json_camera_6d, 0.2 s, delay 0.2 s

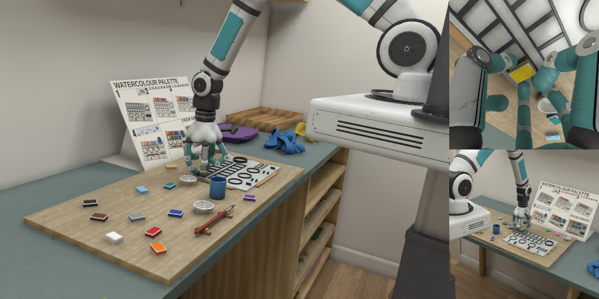R -68 59 1138, -8 96 27, -45 21 -87, 27, tips 0 -28 146, 26 -8 108, 11 15 146, -11 15 146, -26 -8 109. Base. Camera 406, 9 -96 -27
{"arm": {"position": [-0.068, 0.059, 1.138], "rotation": [0.887, 0.195, -0.419, -0.455, 0.207, -0.866], "gripper": 0.027, "thumb": [0.000, -0.028, 0.146], "index": [0.026, -0.008, 0.108], "middle": [0.011, 0.015, 0.146], "ring": [-0.011, 0.015, 0.146], "little": [-0.026, -0.008, 0.109]}, "base": [0.000, 0.000, 0.000]}

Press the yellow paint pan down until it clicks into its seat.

{"arm": {"position": [-0.075, 0.045, 1.120], "rotation": [0.881, 0.200, -0.429, -0.461, 0.156, -0.873], "gripper": 0.027, "thumb": [0.000, -0.028, 0.146], "index": [0.025, -0.008, 0.108], "middle": [0.011, 0.015, 0.146], "ring": [-0.011, 0.015, 0.147], "little": [-0.026, -0.008, 0.108]}, "base": [0.000, 0.000, 0.000]}
